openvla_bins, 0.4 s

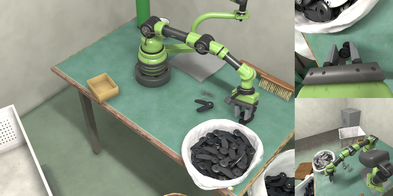R 388 66 1466, 1 89 45, -74 -30 60, 32. Camera 1165, -4 -70 -71

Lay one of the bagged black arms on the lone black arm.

129 141 141 129 126 126 61
